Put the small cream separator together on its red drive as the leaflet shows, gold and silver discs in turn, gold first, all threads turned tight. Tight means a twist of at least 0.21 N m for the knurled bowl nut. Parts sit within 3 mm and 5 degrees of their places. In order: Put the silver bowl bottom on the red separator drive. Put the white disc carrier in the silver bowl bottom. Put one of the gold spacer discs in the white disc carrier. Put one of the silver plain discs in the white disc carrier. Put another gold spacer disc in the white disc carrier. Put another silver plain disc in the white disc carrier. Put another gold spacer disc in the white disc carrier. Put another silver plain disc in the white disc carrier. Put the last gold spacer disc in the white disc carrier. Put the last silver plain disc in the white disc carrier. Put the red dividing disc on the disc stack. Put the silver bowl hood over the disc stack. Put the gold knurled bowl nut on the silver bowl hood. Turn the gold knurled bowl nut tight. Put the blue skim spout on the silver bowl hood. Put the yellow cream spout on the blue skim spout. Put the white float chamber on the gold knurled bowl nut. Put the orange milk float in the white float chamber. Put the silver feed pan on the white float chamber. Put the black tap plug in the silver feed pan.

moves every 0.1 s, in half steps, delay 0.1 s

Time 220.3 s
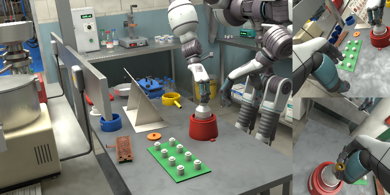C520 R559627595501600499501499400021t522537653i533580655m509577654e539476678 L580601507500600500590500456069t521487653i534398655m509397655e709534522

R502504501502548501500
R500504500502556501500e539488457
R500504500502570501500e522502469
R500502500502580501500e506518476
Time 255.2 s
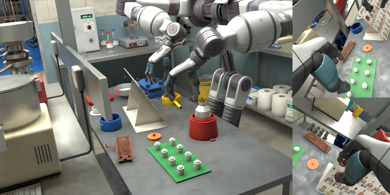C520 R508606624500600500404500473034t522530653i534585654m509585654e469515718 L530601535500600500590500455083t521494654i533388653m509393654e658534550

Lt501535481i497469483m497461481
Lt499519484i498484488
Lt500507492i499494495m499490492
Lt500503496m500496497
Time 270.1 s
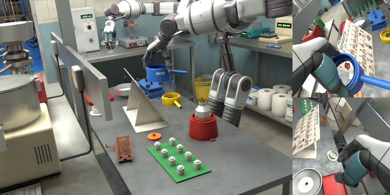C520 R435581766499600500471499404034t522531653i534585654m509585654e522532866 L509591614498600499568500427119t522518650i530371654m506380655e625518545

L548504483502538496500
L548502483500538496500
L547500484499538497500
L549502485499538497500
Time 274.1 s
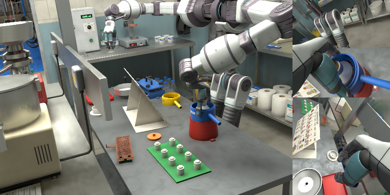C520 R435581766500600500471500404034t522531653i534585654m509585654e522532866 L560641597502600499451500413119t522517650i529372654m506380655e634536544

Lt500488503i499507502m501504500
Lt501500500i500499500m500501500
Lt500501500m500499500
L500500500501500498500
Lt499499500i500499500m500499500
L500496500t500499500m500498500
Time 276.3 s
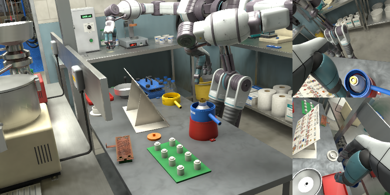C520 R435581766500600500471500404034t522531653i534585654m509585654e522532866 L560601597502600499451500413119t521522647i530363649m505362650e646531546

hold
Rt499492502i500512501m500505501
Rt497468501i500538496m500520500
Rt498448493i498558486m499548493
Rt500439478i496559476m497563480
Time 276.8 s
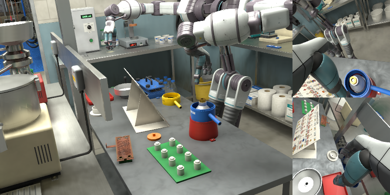C520 R435581766500600500471500404074t520511655i534611654m509598655e522532866 L560601597502600499451500413119t521522647i530363649m505362650e646531546

Ri496537480
Rt500477484i498517488
Rt501491492m499512492
Rt501497496
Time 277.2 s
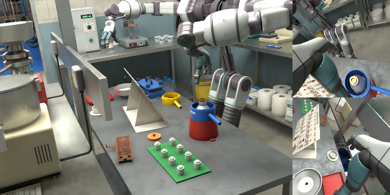C520 R435581766500600500471500404119t520458633i530659631m506655636e522532866 L560601596502600499451500413119t521522647i530363649m505362650e646531546

Rt501498497
R504502497500496500500t500506506i500497503m500496504 L502500492500498500500
R513508493500488500500t500512510i500494506m500492508 L507500470500492500500
R525516488500480500500i500491509m500489510 L512500440500484500500
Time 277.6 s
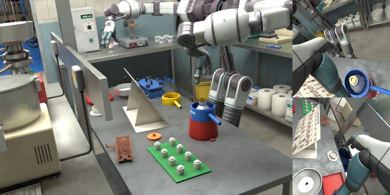C520 R435581765500600500473500404119t521459634i530658632m506658634e522532866 L560601595502600499452500412119t521522647i530363649m505362650e647531546

R535524482500472500500t500509506i500489509m500489509 L518500412499478502500
R541528479500468500500t500509505i500489509m500489508 L522500396499472502500
R544530478501466498500t500507504i500489508m500494504 L524500388499470502500
R544530478501464498500t500505503i500495504m500495504 L524502388500470500500
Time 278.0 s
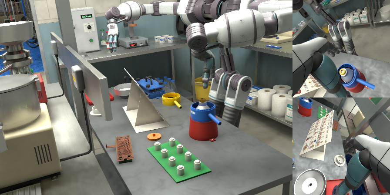C520 R443587762499600500494499400119t521472643i530645644m506644646e521532866 L564601577502600500468500405119t521522647i530363649m505362650e658533549

R544532478501462498500t500503502i500495503m500496503 L521500389499470502500
R544532478501464498500t500502501 L521500389497470501500
R544530478501464498500t500496499i500497502 L521500389497470501500e521508511
R544530478500464500500t500494496i500500501e478486486 L524502388497472501500e515510506
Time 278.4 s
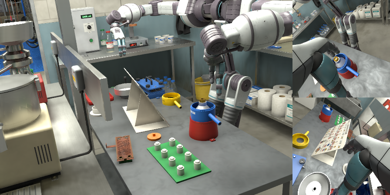C520 R452593757500600500520500402119t521477646i530639648m506640649e518531864 L569601553501600501490501401119t521522647i530363649m505362650e666535553

R544530478498464499500t500501500i500500501 L522502387497472501500e509508505
R542526477498464499500t500503500i500498500m500499500 L520498388497470501500
R545536479502464496500t500501500i500499500m500500499 L521502393498470499500
R544532478501464498500t500501501m500501500 L517500405497474501500
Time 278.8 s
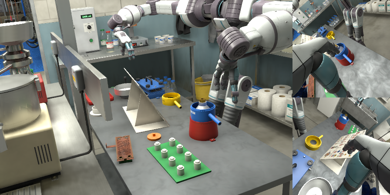C520 R461600753500600500546500411119t521476645i530637649m506639649e514529861 L574601530500600501511501401119t521522647i530363649m505362650e668536553

R544530478500464500500t500499500i500499500m500500501 L512498427497482501500
R544530478500464500500t500504502i500497501m500498501 L508500452497488501500
R544530478501464498500t501500500i500501500m500500499 L502500479
R543530480501464498500t500501501m500501500 L500500496498498499500
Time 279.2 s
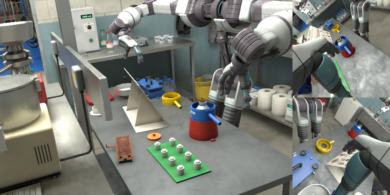C520 R471606748499600500568500426119t521477646i530636649m506638650e508527857 L577601516500600501523501403119t521522647i530363649m505362650e667536553

R544532478500464500500i500502499
R544532478500464500500
R544530478501464498500
R544530478501464498500
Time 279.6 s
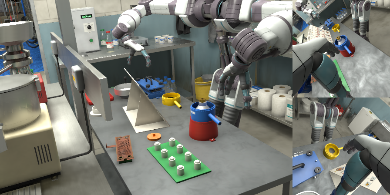C520 R480613743500600500585500447119t521477647i530639648m506640650e500526851 L577601516500600500524500403119t521522647i530363649m505362650e667536553

R544530478500464500500
R544530478500464500500
R544528478498464499500
R544530478498464499500
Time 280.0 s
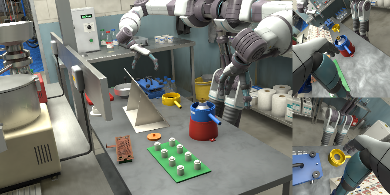C520 R489619739500600500596500471119t521477647i530639648m506640650e492526843 L577601516500600500524500403119t521522647i530363649m505362650e667536553

R544530478500464500500
R544530478500464500500
R544530478500464500500
R544530478501464498500e457504436
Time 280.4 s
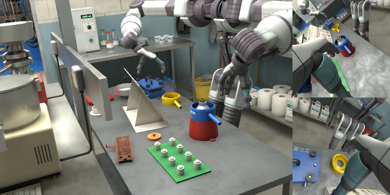C520 R498626734500600499600500497119t521477647i530639648m506640650e483528833 L577601516500600500524500403119t521522647i530363649m505362650e667536553

R545530476501464498500e456504431
R544530478500464500500e459508428
R545532479500464500500e461514429
R544528478500464500500e464514428
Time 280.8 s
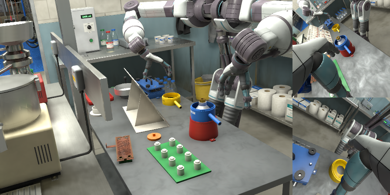C520 R508632729500600500597500524119t521477647i530639648m506640650e474529819 L577601516500600500524500403119t521522647i530363649m505362650e667535553

R544530478500464500500e465516422
R544530478500464500500e467518418
R544530478500464500500e470520416
R544530478500464500500e473522415
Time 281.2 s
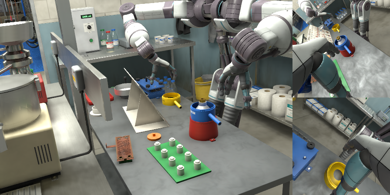C520 R517639725500600500587500549119t521477647i530639648m506640650e467532802 L577601516500600500524500403119t521522647i530363649m505362650e667535553

R541528479500466500500e478522415
R539526482500470500500e482522424
R530518487498476499500e488516441
R518510492498484499500e493510462
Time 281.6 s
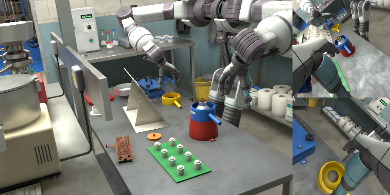C520 R525644721500600500573500568119t521477647i530639648m506640650e462537785 L577601516500600500524500403119t521522647i530363649m505362650e667535553

R509506496e498506483
hold
hold
R499500502
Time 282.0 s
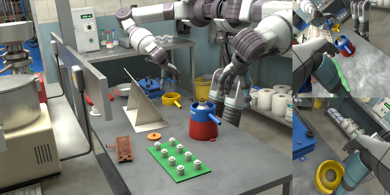C520 R527645720500600500570500572119t521477647i530639648m506640650e461538780 L577601516500600500524500403119t521522647i530363649m505362650e667535553

hold
hold
hold
R498500499
hold
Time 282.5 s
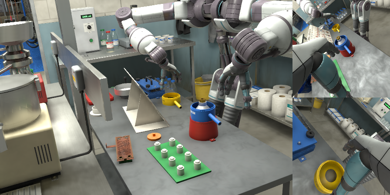C520 R527645720500600500570500571119t521477647i530639648m506640650e461538780 L577601516500600500524500403119t521522647i530363649m505362650e667535553

hold
hold
R502518501
R502536501501500498500
R502552501
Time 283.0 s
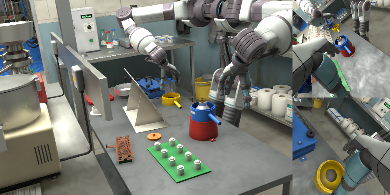C520 R527647720500600499570500571119t521477647i530639648m506640650e461539780 L577601516500600500524500403119t521522647i530363649m505362650e667535553

R500558500
R502560501
R501554498500500500500e506546497
R501544498e509552509
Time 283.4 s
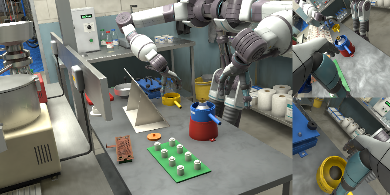C520 R527659720501600500570499572119t521477647i530639648m506640650e461548777 L577601516500600500524500403119t521522647i530363649m505362650e667535553

R500536500e509542509
R499530502
R498520499
R500512500
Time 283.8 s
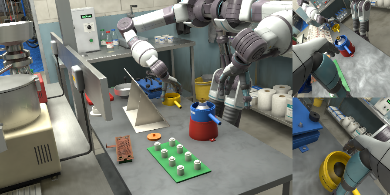C520 R527667720501600500570499571119t521477647i530639648m506640650e463556778 L577601516500600500524500403119t521522647i530363649m505362650e667535553

R500504500
hold
hold
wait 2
R503502499
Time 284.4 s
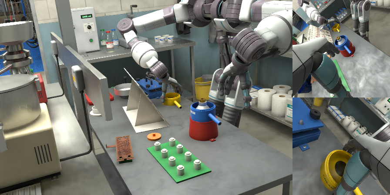C520 R527668720501600500570499572119t521477647i530639648m506640650e463557778 L577601516500600500524500403119t521522647i530363649m505362650e667535553

hold
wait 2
Rt500502501i500499501m500497501
Rt500506503i500496503m500493503
Ri500495503
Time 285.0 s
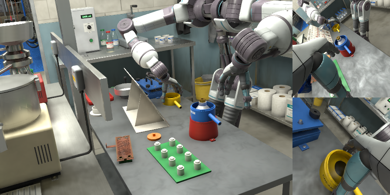C520 R528668720501600500570499572119t521477647i530639648m506639650e463557778 L577601516500600500524500403119t521522647i530363649m505362650e667535553

Ri500494504m500495503
Rt500503502i500494503m500496502
Ri500494503m500495502
Rt500503502i500494502m500495501
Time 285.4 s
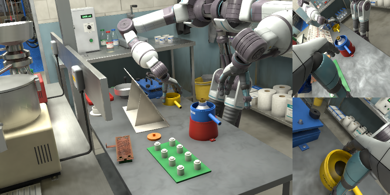C520 R528668720501600500570499572119t521483650i530632652m506632654e463557778 L577601516500600500524500403119t521522647i530363649m505362650e667535553

Rt500499499i500499500m500496500
Rm500495500
Rm500495500
Rm500495500
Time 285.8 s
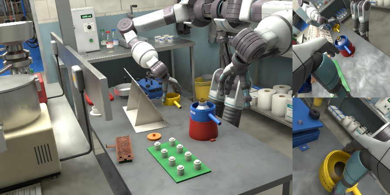C520 R528668720501600500570499572119t520476647i530631653m506626654e463557778 L577601516500600500524500403119t521522647i530363649m505362650e667535553

Rm500495500
Rm500495500
Rt500520507i500492502m500498500
Rt500529509i499486504m500495500
Rt500536510i499481505m500492501
Rt501533509
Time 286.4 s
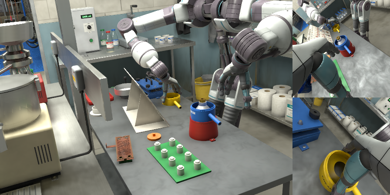C520 R527668720501600500570500572119t521479648i530630653m506622654e463557778 L577601516500600500524500403119t521522647i530363649m505362650e667535553

Ri499483504m500490500
R499504502
hold
hold
R501480498
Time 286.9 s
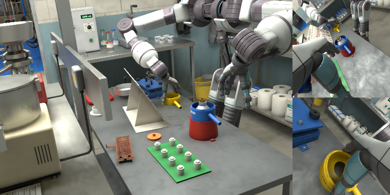C520 R527668720501600500570500572119t520480650i530629654m506621654e463557778 L577601516500600500524500403119t521522647i530363649m505362650e667535553

R500456496501502498500
R503448486501510498500
R507456474500518500500
R511468463500528500500e496490498
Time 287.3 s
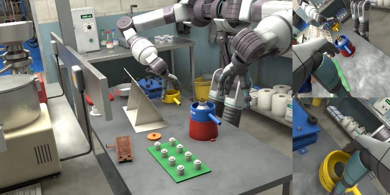C520 R528661718501600500572499569119t521480650i530629654m506621654e463553780 L577601516500600500524500403119t521522647i530363649m505362650e667535553

R511474454500534500500e499496497
R511478449501538498500e500502500
R511476447498538499500e502500501
R512480448498538499500t500530507i499482504e501502503
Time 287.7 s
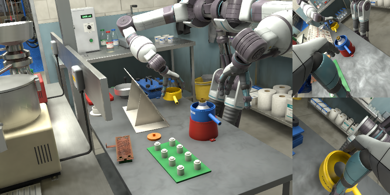C520 R530655709501600501586499551119t521480650i530629654m506621654e462552779 L577601516500600500524500403119t521522647i530363649m505362650e667535553

R514478449498538499500e501502503
R514478449498538499500e499502502
R512478448498538499500e499500502
R512478448498540499500
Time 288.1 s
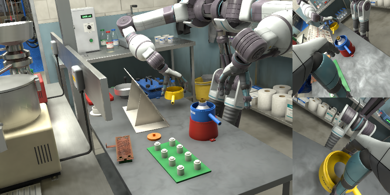C520 R533650698501600500597499526119t520480649i530627654m506620655e462553778 L577601516500600500524500403119t521522647i530363649m505362650e667535553

R511478449498540499500
R513478450498538499500
R512478448497538501500e498494492
R512478448497538501500e497490489
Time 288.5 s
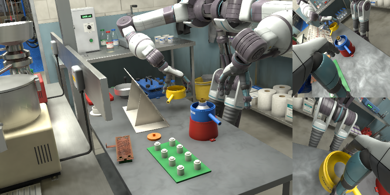C520 R535645688501600500600499498119t520479649i530627654m506620655e462553777 L577601516500600500524500403119t521522647i530363649m505362650e667535553

R512476448498538499500e497490489
R512476448498538499500e498492487
R514478449497538501500e497490485
R514478449497538501500e497488480
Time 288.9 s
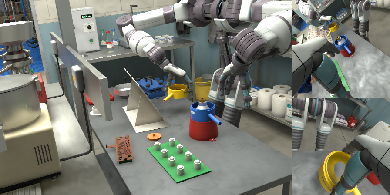C520 R538641676501600500595499470119t520479649i530627654m506620655e461551774 L577601516500600500524500403119t521522647i530363649m505362650e667535553

R512478448497538501500e496486478
R512478448497538501500e495488475
R512478448498538499500e496492473
R512476448498538499500
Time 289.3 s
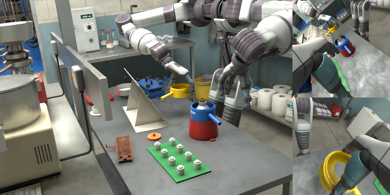C520 R541636666500600500584500445119t520479649i530627654m506620655e460548769 L577601516500600500524500403119t521522647i530363649m505362650e667535553

R512474448497538501500t502530508m501493501
R514476449499538502500
R514478449499538502500
R512478448497538501500
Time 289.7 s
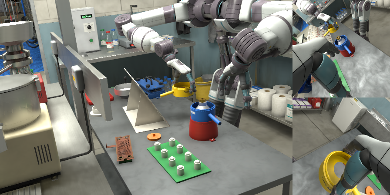C520 R543631655500600500565500424119t521478649i530627654m506619655e460549762 L577601516500600500524500403119t521522647i530363649m505362650e667536553

R512478448497538501500
R512476448497538501500e508536459
R512476448499538502500e511534454
R512478448499540502500e512536448
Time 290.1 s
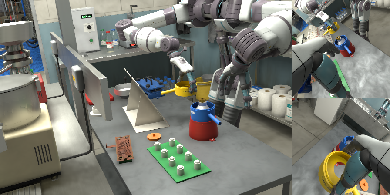C520 R546626644500600500542500409119t521478649i530627654m506619655e462556754 L577601516500600500524500403119t521522647i530363649m505362650e667536553

R513478446499540502500e515536442
R515478447498538499500e516534436
R513476446499538502500e518524433
R512478448499538502500e521524427
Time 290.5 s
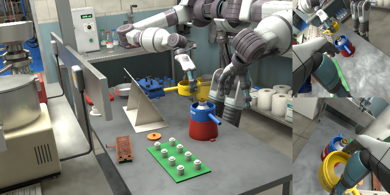C520 R549621633501600500515500401119t521478649i530627654m506619655e465563743 L577601516500600500524500403119t521522647i530363649m505362650e667535553

R512476448499538502500e522518426
R512478448499538502500e524516422
R512476448499538502500t501530508m500494500e529512418
R514476449499538502500e533508418
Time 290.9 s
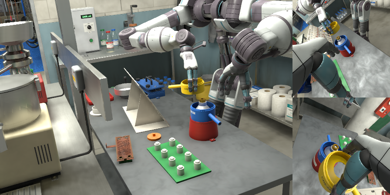C520 R551617622501600500487500401119t521478649i530627654m506619655e469567727 L577601516500600500524500403119t521522647i530363649m505362650e667536553

R515478447501538503500e536506417
R513476446501538503500e540502417
R512478448501538503500e541502420
R511482454499538502500e540502426
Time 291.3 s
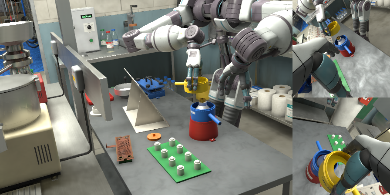C520 R554612611501600500460500408119t521478649i530627654m506619655e476568711 L577601516500600500524500403119t521522647i530363649m505362650e667535553

R511486458499536502500
R511496458501530503500
R511508454501522503500
R510522460500512500500
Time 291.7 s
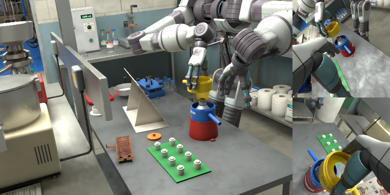C520 R556609601501600500438500421119t521478649i530627654m506619655e485570697 L577601516500600500524500403119t521522647i530363649m505362650e667535553

R507530470
R503522486
R500508496499500502500
hold
